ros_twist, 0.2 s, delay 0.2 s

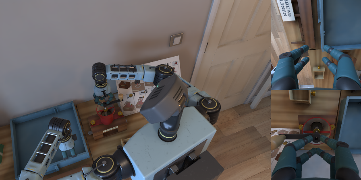R 500 37 243, -1 -1 -100, 19 98 -1, 14, tips 18 -14 128, 19 17 130, -19 5 126, -19 -5 126. L 350 304 209, 0 0 -100, 96 -28 0, 36, tips 19 27 131, 19 -26 131, -19 -26 131, -19 26 131. Base. Camera -231 340 1274, 52 -36 -77, -55 -83 2

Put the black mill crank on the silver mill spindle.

right_twist: {linear: {x: 0.000, y: 0.000, z: 0.000}, angular: {x: 0.00, y: 0.00, z: 0.00}}
right_gripper: {position: 0.000}
right_thumb: {thumb_x: 0.000, thumb_y: 0.000, thumb_z: 0.000}
right_index: {index_x: 0.000, index_y: 0.000, index_z: 0.000}
right_middle: {middle_x: 0.000, middle_y: 0.000, middle_z: 0.000}
right_ring: {ring_x: 0.000, ring_y: 0.000, ring_z: 0.000}
left_twist: {linear: {x: 0.000, y: 0.000, z: 0.000}, angular: {x: 0.00, y: 0.00, z: 0.00}}
left_gripper: {position: 0.037}
left_thumb: {thumb_x: 0.000, thumb_y: 0.000, thumb_z: 0.000}
left_index: {index_x: 0.000, index_y: 0.000, index_z: 0.000}
left_middle: {middle_x: 0.000, middle_y: 0.000, middle_z: 0.000}
left_ring: {ring_x: 0.000, ring_y: 0.000, ring_z: 0.000}
cmd_vel: {linear: {x: 0.000, y: 0.000}, angular: {z: 0.00}}
